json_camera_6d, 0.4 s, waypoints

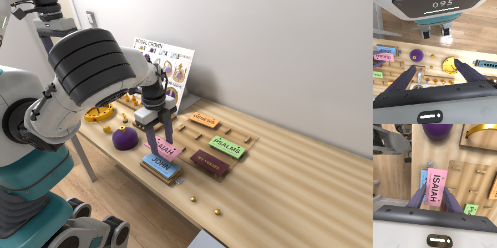R -82 74 738, 6 79 61, 66 -49 57, 57. L -396 -188 755, 6 80 60, -90 -21 37, 128. Base. Camera 580, -6 -80 -60
{"right": {"position": [-0.082, 0.074, 0.738], "rotation": [-0.746, -0.370, 0.554, 0.663, -0.488, 0.568], "gripper": 0.057}, "left": {"position": [-0.396, -0.188, 0.755], "rotation": [-0.423, 0.566, -0.708, -0.904, -0.213, 0.369], "gripper": 0.128}, "base": [0.000, 0.000, 0.000]}

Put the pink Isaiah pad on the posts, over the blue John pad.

{"right": {"position": [-0.091, 0.094, 0.715], "rotation": [-0.754, -0.359, 0.550, 0.654, -0.486, 0.579], "gripper": 0.053}, "left": {"position": [-0.396, -0.189, 0.754], "rotation": [-0.423, 0.567, -0.707, -0.904, -0.214, 0.369], "gripper": 0.128}, "base": [0.000, 0.000, 0.000]}
